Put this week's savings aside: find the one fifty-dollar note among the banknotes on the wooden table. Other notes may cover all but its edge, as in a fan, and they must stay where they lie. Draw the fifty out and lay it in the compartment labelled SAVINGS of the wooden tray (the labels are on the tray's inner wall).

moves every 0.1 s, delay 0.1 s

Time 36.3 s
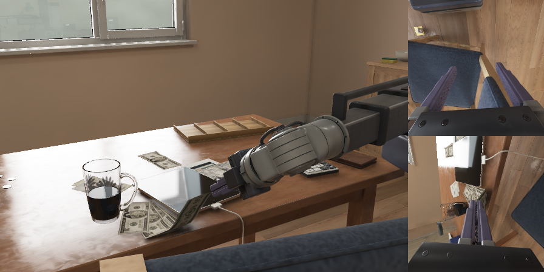C517 R507590448454557567532582453001e554554423 L592617378500600500551500414080e614554391

R508482505508496505500
R507480506508496506500
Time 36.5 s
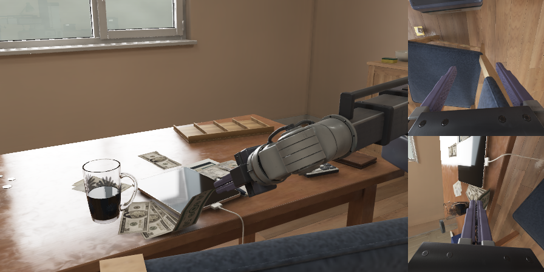C517 R509588449450554568532584456001e558554423 L592617378500600500551500414080e614554391

R505482505507497506500
R503488503
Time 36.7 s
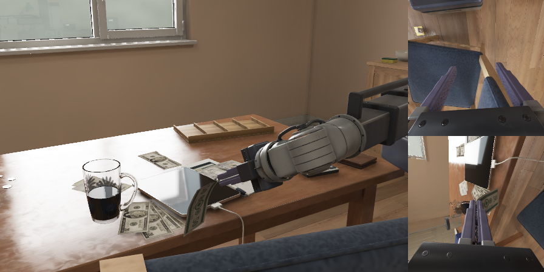C517 R510585450446548569530588462001e561554424 L592617378500600500551500414080e614554391

hold
R500498500501500500500
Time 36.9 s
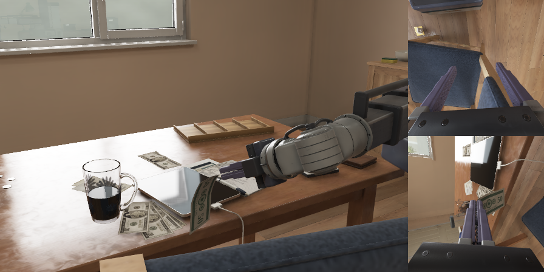C517 R511582450444544570527590466001e564554424 L592617378500600500551500414080e614554391

hold
hold
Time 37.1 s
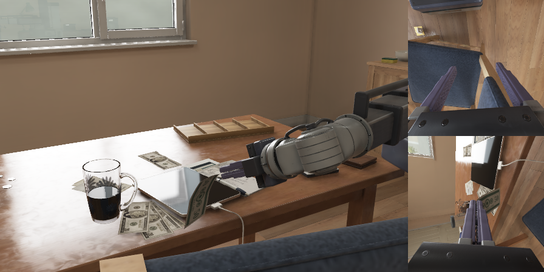C517 R511582450444544570527590466001e563554424 L592617378500600500551500414080e614554391

hold
hold
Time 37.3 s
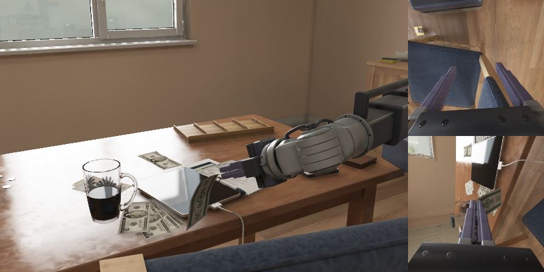C517 R511582450444544570527590466001e563554424 L592617378500600500551500414080e614554391

hold
hold
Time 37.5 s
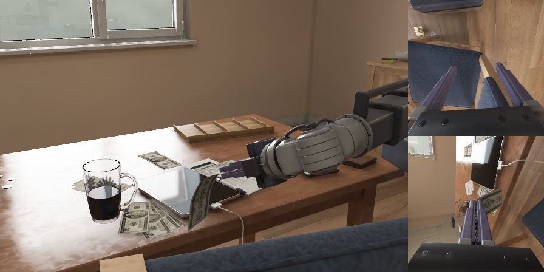C517 R511582450444544570527590466001e563554424 L592617378500600500551500414080e614554391

hold
R499495514502501502500
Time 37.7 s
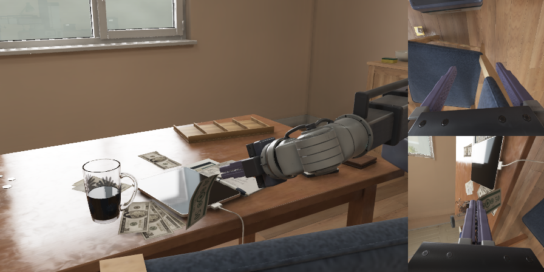C517 R511582450444544570527590466001e563554424 L592617378500600500551500414080e614554391

R498490529503501503500
R498487544505502504500
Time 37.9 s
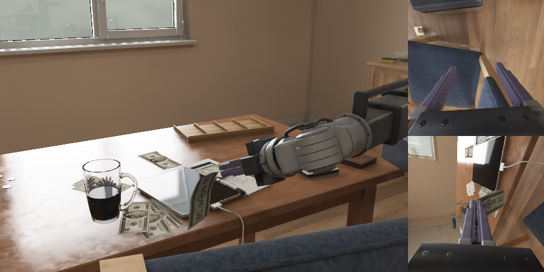C517 R510581454444542572526591467001e563554425 L592617378500600500551500414080e614554391

R497486553505502504500
R496489557504502503500
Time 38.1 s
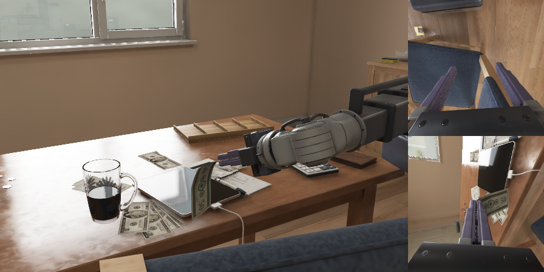C517 R510578463444538574523593470001e564554432 L592617378500600500551500414080e614554391

R496493558503502502500
R496495557502503501500
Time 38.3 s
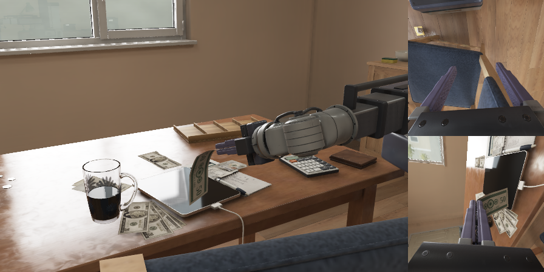C517 R509576475444535575521594472001e563554441 L592617378500600500551500414080e614554390

R496497557501503501500
R496498557500503500500
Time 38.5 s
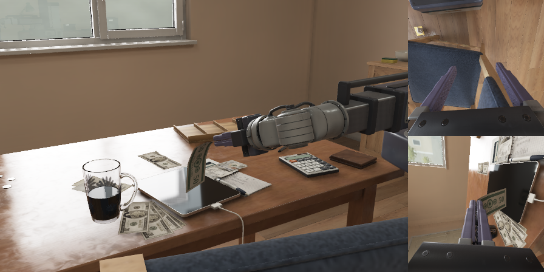C517 R508576487446534577520594472001e563554451 L592617378500600500551500414080e614554390

R497499558500503500500
R497499557
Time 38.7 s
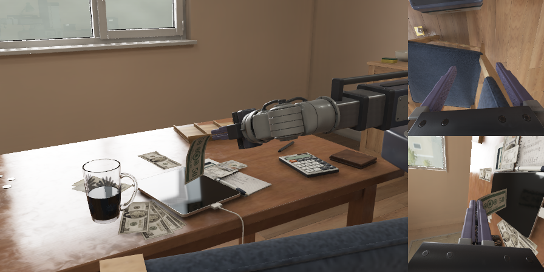C517 R506576502448534578519594472001e561554464 L592617378500600500551500414080e614554390

R496498557500502500500
R496498556501503500500
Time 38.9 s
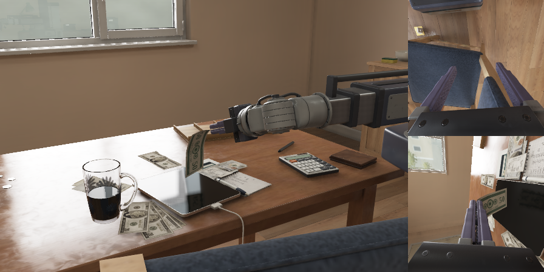C517 R506576511448534578519594471001e561554469 L592617378500600500551500414080e614554390

R496498557501503500500
R497498557500503501500
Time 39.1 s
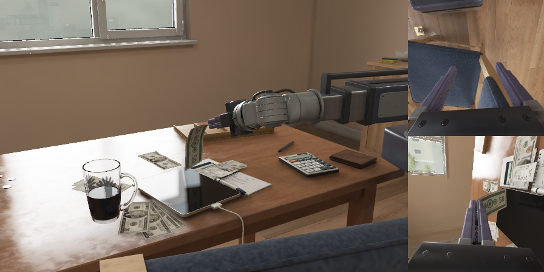C517 R505576522450534580518594471001e560554478 L592617378500600500551500414080e614554390

R497498557500503501500
R496498558
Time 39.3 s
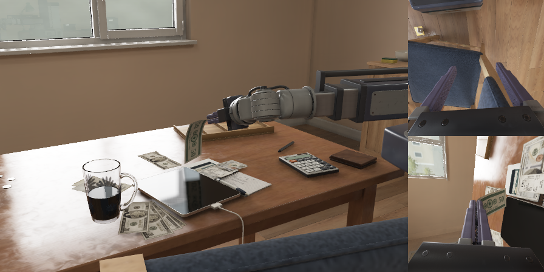C517 R504576534452534581517594471001e559554487 L592617378500600500551500414080e614554390

R496498558501502500500
R496498557501503500500
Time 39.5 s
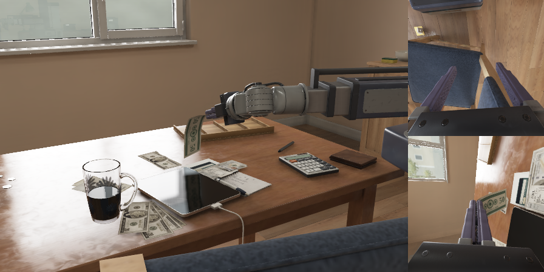C517 R503576549453534582517594471001e557554501 L592617378500600500551500414080e614554390

R496498556500503500500
R496499556500503500500
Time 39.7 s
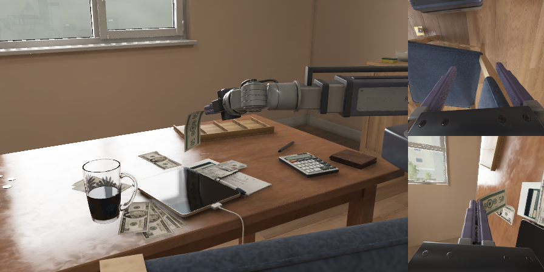C517 R502576558455534582516594471001e556554505 L592617378500600500551500414080e614554390

R496498557
R496498556501502500500
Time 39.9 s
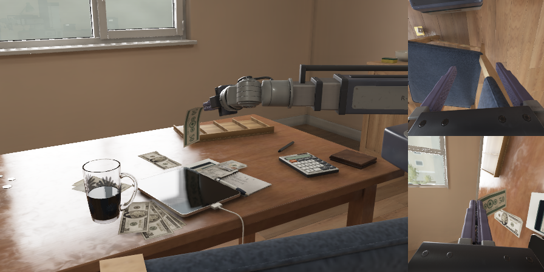C517 R501576573456534583516594470001e553554518 L592617378500600500551500414080e614554390

R496498557500503500500
R496498556500503501500
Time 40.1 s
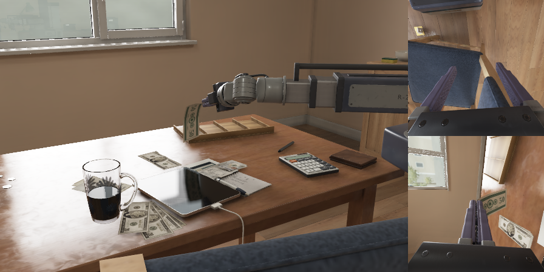C517 R500576582457534584516594470001e552554523 L592617378500600500551500414080e614554390

R496498556500503501500
R497499556500503500500
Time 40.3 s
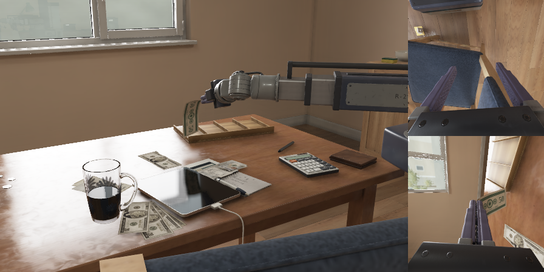C517 R499576596459534585514594470001e548554536 L592617378500600500551500414080e614554390

R496501556499503499500
R496502556
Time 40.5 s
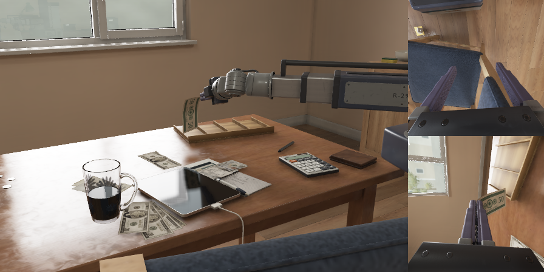C517 R498576605461534585514594469001e547554541 L592617378500600500551500414080e614554390

R496502556498502499500
R497503557498503499500
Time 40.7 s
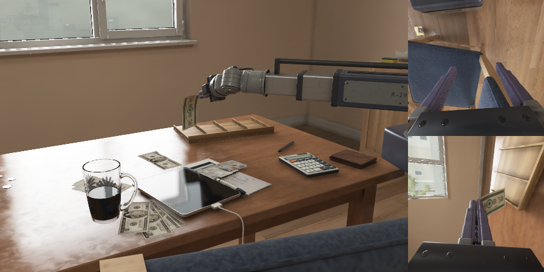C517 R497577617462535586514594468001e544554551 L592617378500600500551500414080e614554390

R496503554498503499500
R497502544499502500500
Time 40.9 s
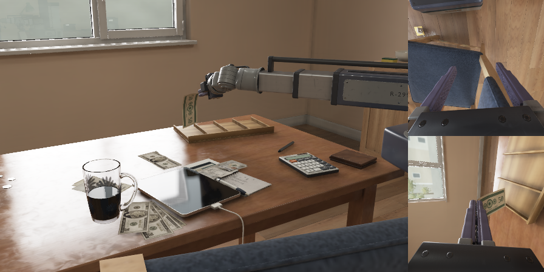C517 R496578631465537586514593466001e540554566 L592617378500600500551500414080e614554390

R498500533499502500500
R500499518
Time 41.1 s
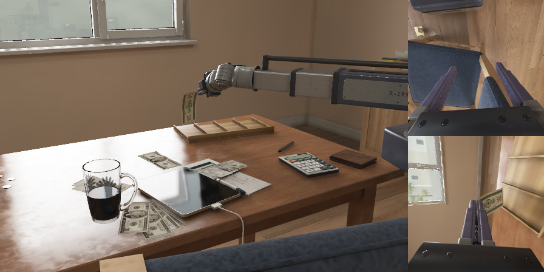C517 R495578637466538586514593465001e539554570 L592617378500600500551500414080e614554390

R500499506
hold
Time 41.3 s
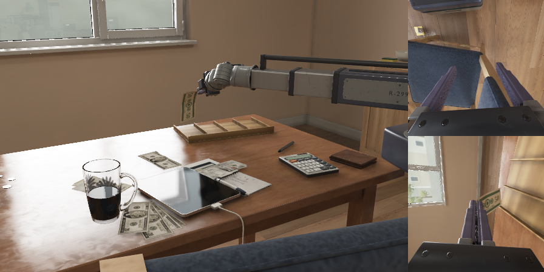C517 R495578640466538586514592464001e538554574 L592617378500600500551500414080e614554390

hold
hold
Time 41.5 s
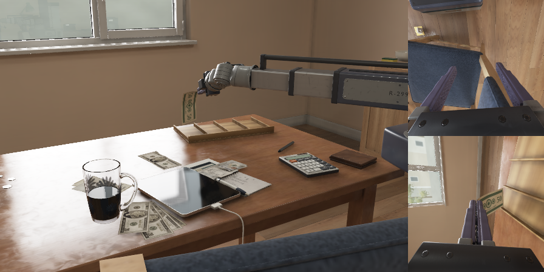C517 R495579640466538586514592464001e538554574 L592617378500600500551500414080e614554391

hold
R499508496496500498500
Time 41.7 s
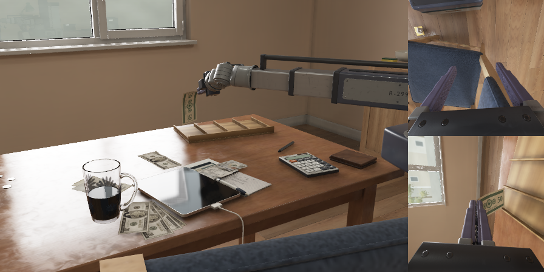C517 R495579640466538586514592464001e538554574 L592617378500600500551500414080e614554391

R498518492491500497500
R499528488486500495500
